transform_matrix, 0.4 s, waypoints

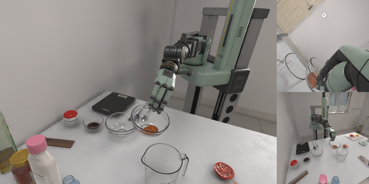R 553 519 206, 41 21 -89, 44 81 39, 0, tips 17 42 123, 21 55 126, 3 52 125, -12 55 121. Camera 780 931 499, -31 -84 -45, -94 33 4
matrix: -0.802 0.440 0.405 0.553 0.549 0.810 0.206 0.519 -0.238 0.388 -0.891 0.206; gripper: 0.000; thumb: 0.017 0.042 0.123; index: 0.021 0.055 0.126; middle: 0.003 0.052 0.125; ring: -0.012 0.055 0.121

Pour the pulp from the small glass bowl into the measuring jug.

matrix: -0.725 0.498 0.475 0.599 0.620 0.773 0.136 0.523 -0.300 0.393 -0.869 0.204; thumb: 0.015 0.075 0.105; index: 0.019 0.030 0.112; middle: 0.005 0.041 0.119; ring: -0.011 0.049 0.118
